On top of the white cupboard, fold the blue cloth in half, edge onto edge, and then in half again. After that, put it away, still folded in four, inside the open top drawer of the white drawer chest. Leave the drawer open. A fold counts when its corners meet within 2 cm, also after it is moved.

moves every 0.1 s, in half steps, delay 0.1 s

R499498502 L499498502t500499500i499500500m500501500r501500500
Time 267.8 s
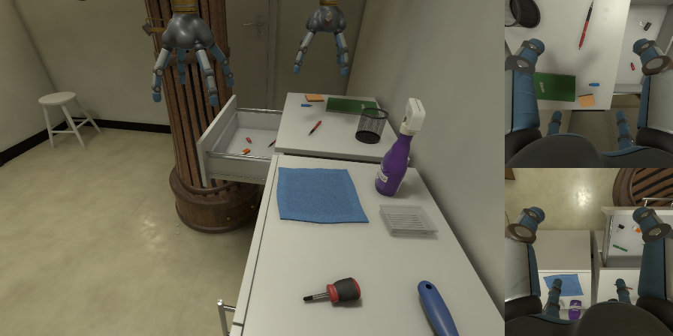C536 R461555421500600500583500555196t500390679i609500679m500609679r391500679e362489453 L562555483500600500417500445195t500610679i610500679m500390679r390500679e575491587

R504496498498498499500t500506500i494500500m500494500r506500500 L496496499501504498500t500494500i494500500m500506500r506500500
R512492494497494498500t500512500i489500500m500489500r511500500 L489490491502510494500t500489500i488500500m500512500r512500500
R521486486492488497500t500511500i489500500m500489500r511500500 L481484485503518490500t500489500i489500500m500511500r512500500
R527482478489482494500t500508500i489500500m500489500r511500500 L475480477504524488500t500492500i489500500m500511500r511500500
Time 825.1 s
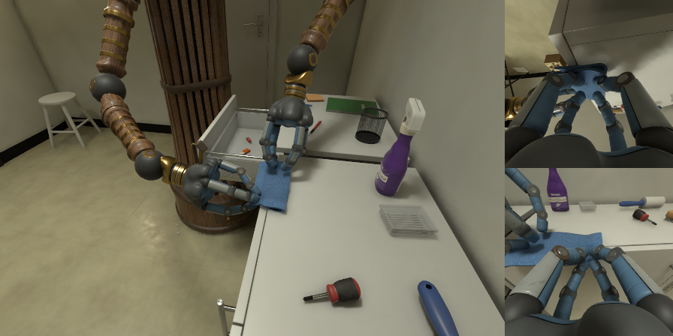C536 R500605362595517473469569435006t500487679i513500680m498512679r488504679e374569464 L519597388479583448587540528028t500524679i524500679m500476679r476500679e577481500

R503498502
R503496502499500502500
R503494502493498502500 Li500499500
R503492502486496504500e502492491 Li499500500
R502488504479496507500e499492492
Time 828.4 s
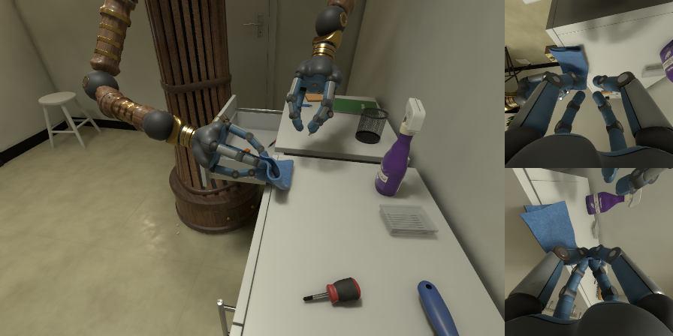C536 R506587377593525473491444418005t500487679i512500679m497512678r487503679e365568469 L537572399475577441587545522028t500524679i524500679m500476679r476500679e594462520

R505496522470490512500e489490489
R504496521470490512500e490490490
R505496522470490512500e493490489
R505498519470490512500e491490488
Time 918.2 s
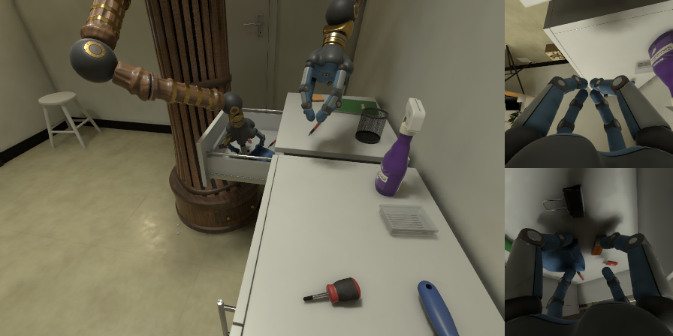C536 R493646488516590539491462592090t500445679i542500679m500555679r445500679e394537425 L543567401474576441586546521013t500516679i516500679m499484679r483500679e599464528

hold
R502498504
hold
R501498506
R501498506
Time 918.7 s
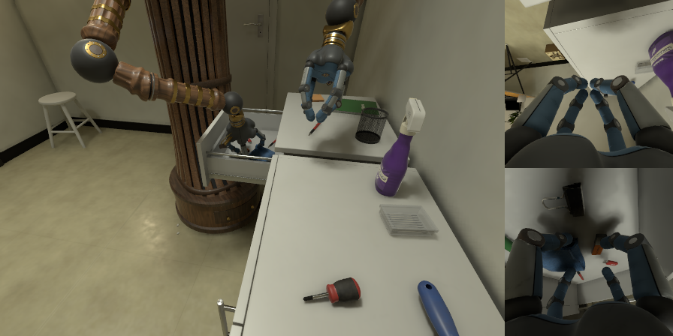C536 R494645488516590539491462592090t500445679i542500679m500555679r445500679e395537425 L543567401474576441586546521013t500516679i516500679m499484679r483500679e599464528

R501498506
R498498506
R498498506
R496498505
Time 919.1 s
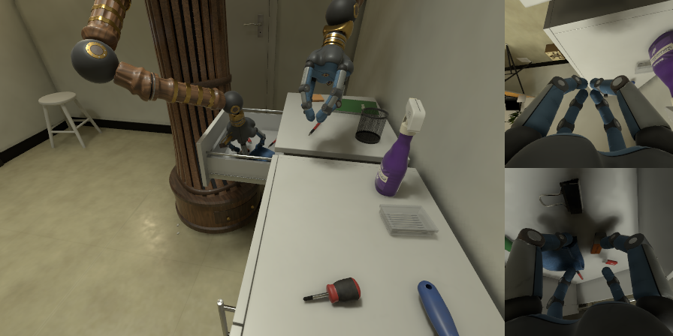C536 R494645489516590539491462592090t500445679i542500679m500555679r445500679e395538425 L543567401474576441586546521013t500516679i516500679m499484679r483500679e599464528

R496498505
R496498505
R498498506
R498498506
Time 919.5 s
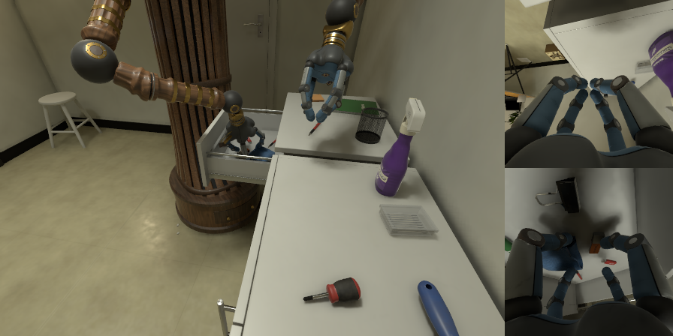C536 R493645490517590539491462592090t500445679i542500679m500555679r445500679e395538425 L543567401474576441586546521013t500516679i516500679m499484679r483500679e599464528

hold
R499498502
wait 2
R497500500
R496502499
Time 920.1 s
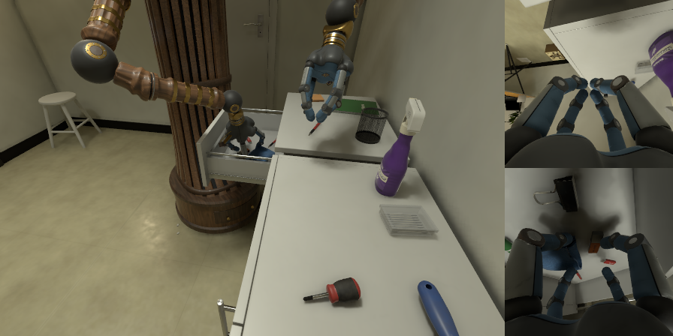C536 R493645491517590539491462592090t500445679i542500679m500555679r445500679e394538425 L543567401474576441586546521013t500516679i516500679m499484679r483500679e599464528

R497502498
R497500498
R497500498
R497500498
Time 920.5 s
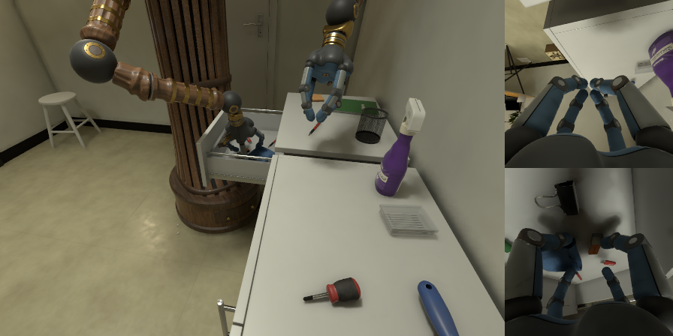C536 R492645490517590539491462592090t500445679i542500679m500555679r445500679e394538425 L543567401474576441586546521013t500516679i516500679m499484679r483500679e599464528

R497498495
R498496496
R502490494
R505484491
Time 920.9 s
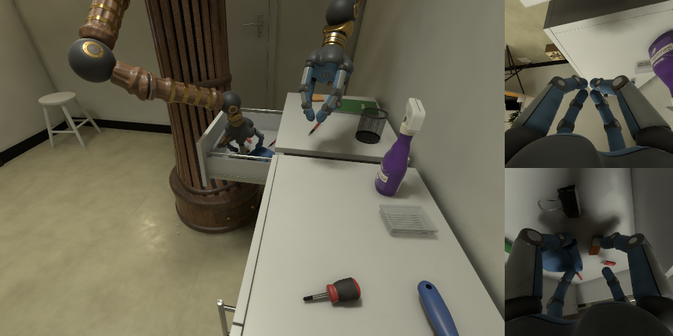C536 R492645489517590539491462592090t500445679i542500679m500555679r445500679e393537425 L543567401474576441586546521013t500516679i516500679m499484679r483500679e599464528

R507480491498500499500
R512480491496500499500
R515484491492500497500
R517488491491498495500
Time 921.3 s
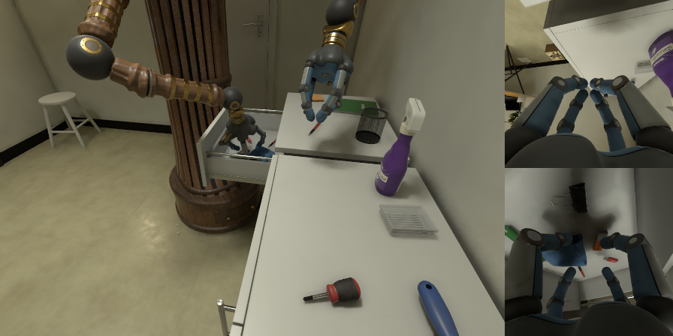C536 R494641486517591537490464593090t500445679i542500679m500555679r445500679e394535423 L543567401474576441586546521013t500516679i516500679m499484679r483500679e599464528

R519490489488498496500
R519490489487500494500
R517490491489500494500
R516492492491500495500e512494497
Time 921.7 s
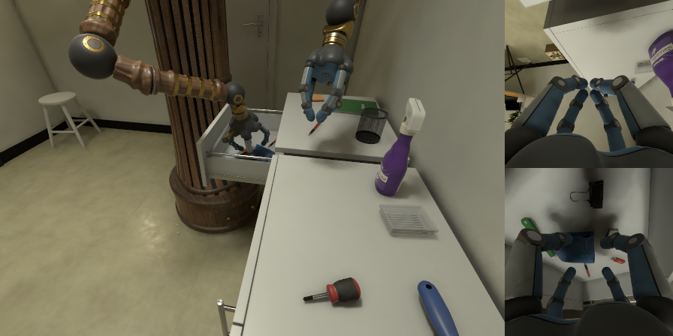C536 R499639483520593529488472595090t500445679i542500679m500555679r445500679e396534423 L543567401474576441586546521013t500516679i516500679m499484679r483500679e599464528

hold
R503498500
hold
hold
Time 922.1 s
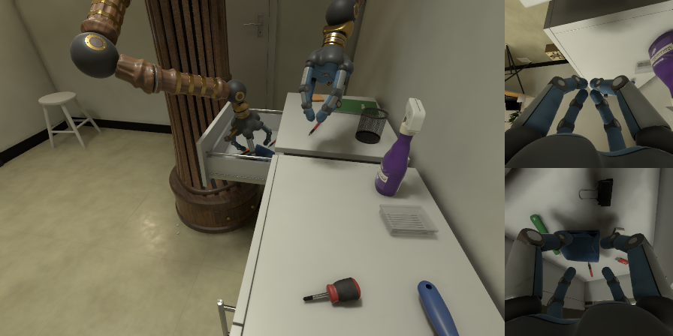C536 R501638482522594527488476596090t500445679i542500679m500555679r445500679e398533422 L543567401474576441586546521013t500516679i516500679m499484679r483500679e599464527

R499492512493506502500i513500500
R500486523486510502500
R502482527483512502500
R501480528482514504500
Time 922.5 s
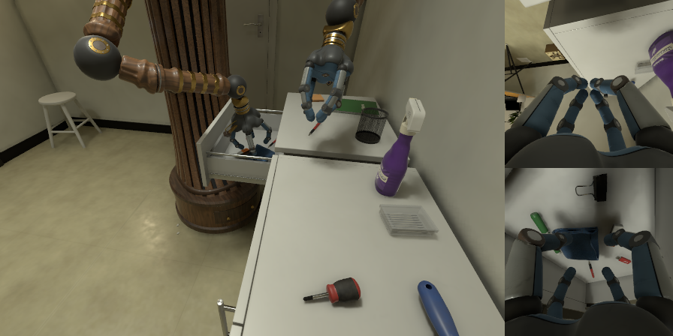C536 R501636484522596519493482598090t500445679i553500679m500555679r445500679e399535423 L543567401474576441586546521013t500516679i516500679m499484679r483500679e599464527

R499480530482516504500
R496480530482516501500
R493482528483516499500
R492484527484514498500
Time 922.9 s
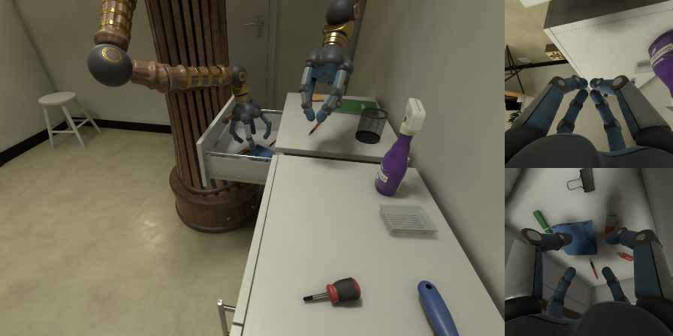C536 R501632490522598504506495600090t500445679i555500679m500555679r445500679e403541427 L543567401474576441586546521013t500516679i516500679m499484679r483500679e599464527

R491486524487512497500
R494490518490510500500
R497494510
hold
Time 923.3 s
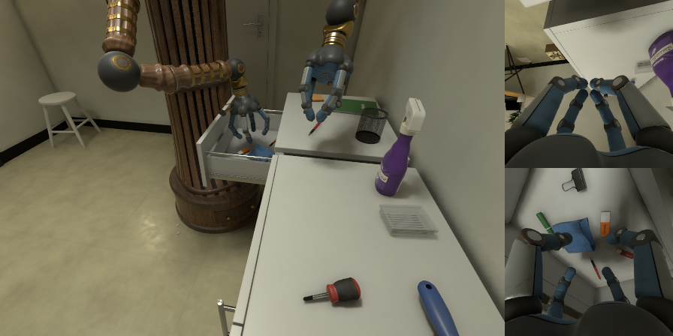C536 R499630494522597493514503599090t500445679i555500679m500555679r445500679e405546432 L543567401474576441586546521013t500516679i516500679m499484679r483500679e599464527

R499500502498500499500
hold
R497498500500500500500
hold
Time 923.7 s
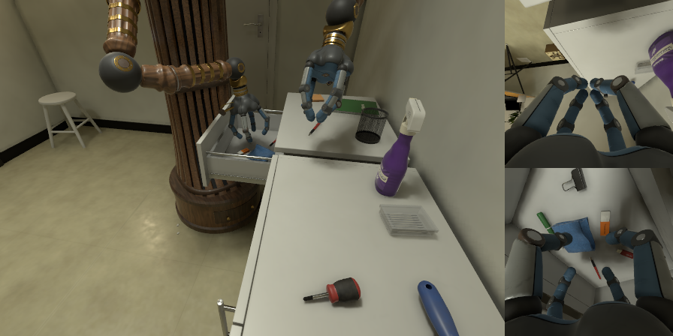C536 R499630494523597493514504599090t500445679i555500679m500555679r445500679e406547432 L543567401474576441586546521013t500516679i516500679m499484679r483500679e599464527

R500496500t500497500i503500500m500503500r497500500 Lt500503500i503500500m501497500r497500500
R498478499t500491500i508500500m500508500r492500500 L498492506t500508500i508500500m501492500r492500500
R496456499t500487500i513500500m500513500r487500500 L495484509t500513500i514500500m500486500r487500500
R496436499t500484500i516500500m500516500r484500500e505478481 L494476513t500516500i517500500m500483500r483500500
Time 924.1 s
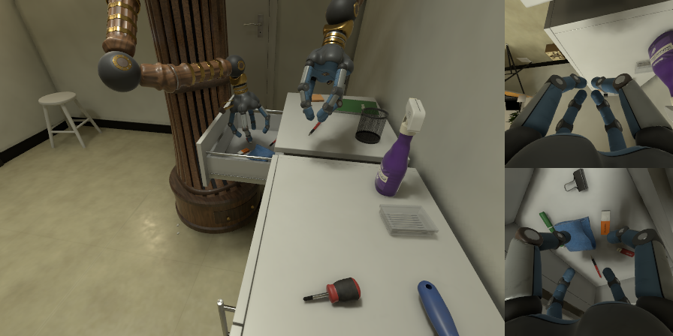C536 R499626493522597493514504599101t500439679i560500679m500560679r440500679e405546432 L543566402474576441586546521023t500522679i521500679m500479679r479500678e599464528

R497422495t500483500i518500500m500518500r482500500e507472478 L493474515t500517500i518500500m500482500r482500500
R495416493e505472478 L496472515t500517500i518500500m500482500r481500501
R492416491 L495470516t500514500i516500500m500484500r485500501
R485420480502500501500 L493470515i510500500m500490500
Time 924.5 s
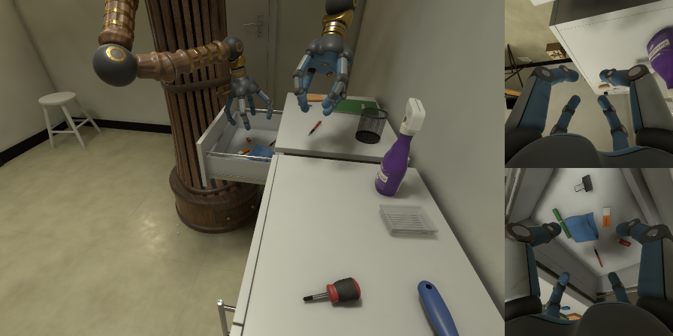C536 R498609492523597493514504599139t500421679i579500679m500579679r421500679e406541427 L542560405474576441586546521067t500544679i542500679m500458679r457500679e600460530

R479424468504500501500 L493472515
R473432456504500501500 L495472516e499476507
R467442448507500501500 L495470516
R463448443509500502500 L492470517
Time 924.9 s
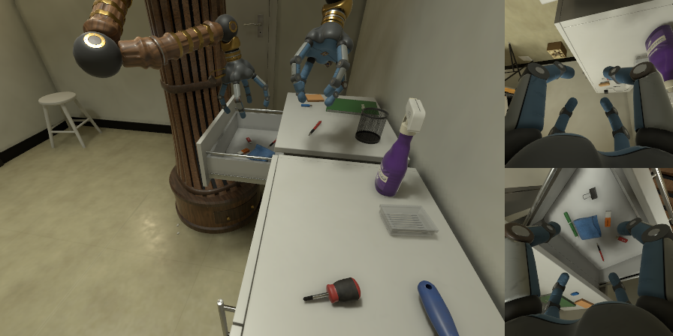C536 R493593485522597496514501599140t500420679i580500679m500580679r420500679e400533422 L541554408474576441586546521079t500550679i549500679m500451679r451500679e601455533

R463450440509500502500 L493470515
R463452440507498501500 L495474516
R463452443506498502500 L496476515
R468458450506500502500 L496478512
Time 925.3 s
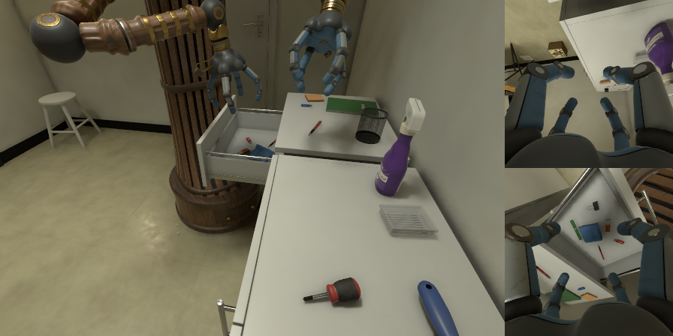C536 R485582471522598502513495599140t500420679i580500679m500580679r420500679e382523418 L541548411474577441586545521080t500550679i550500679m500450679r451500679e602450537

R473464456506500502500 L497482510
R479472465504500501500 L498486509
R486480476 L498488509
R493490489502500501500
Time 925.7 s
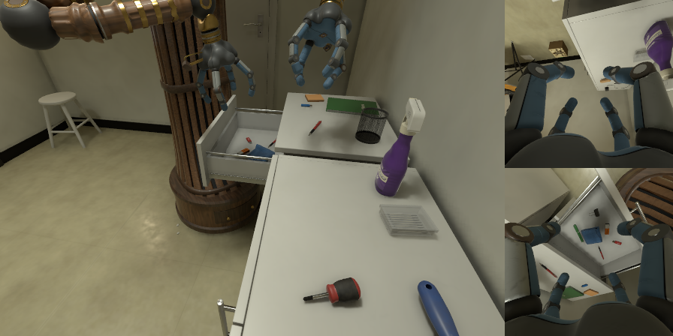C536 R479575462521597506513491599140t500420679i580500679m500580679r420500679e370515418 L540544413474576441586546521080t500550679i550500679m500450679r451500679e602448539

R498496499
hold
hold
hold
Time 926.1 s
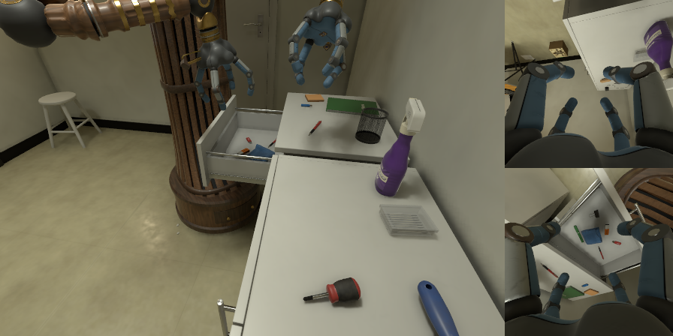C536 R479574461521598507513490599140t500420679i580500679m500580679r420500679e368514418 L540544413474576441586546521080t500550679i550500679m500450679r451500679e602447539

hold
hold
hold
hold
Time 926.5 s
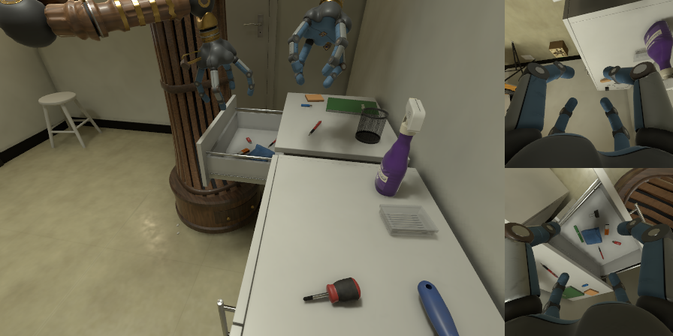C536 R479574461521598507513490599140t500420679i580500679m500580679r420500679e368514418 L540544413474576441586546521080t500550679i550500679m500450679r451500679e602447539

hold
hold
hold
hold
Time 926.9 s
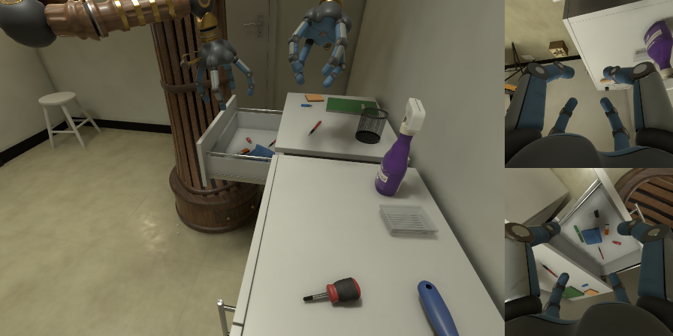C536 R479574461521598507513490599140t500420679i580500679m500580679r420500679e368514418 L540544413474576441586546521080t500550679i550500679m500450679r451500679e602447539

done
